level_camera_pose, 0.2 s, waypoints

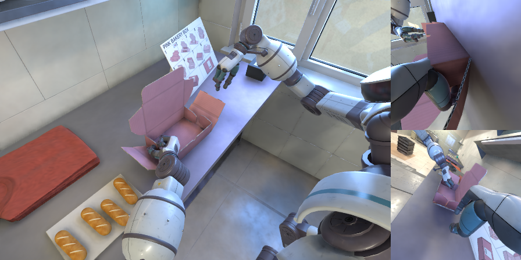R 150 600 841, -17 98 -13, -76 -22 -61, 17, tips 21 32 153, 23 84 155, 9 55 89. L -141 698 561, -77 40 50, -57 -5 -82, 0, tips 25 -45 133, 29 -64 135, 9 -56 78. Camera 738, 3 73 68, 100 -4 0
R538650460483598487424478439017t500500500i500500500m500500500 L465674390423540550443495418000t500500500i500500500m500500500

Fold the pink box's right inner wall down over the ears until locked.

R540662464482597486424478439017t499499500i499500500m499500503 L464677391422534552444496417000t501489495i501510494
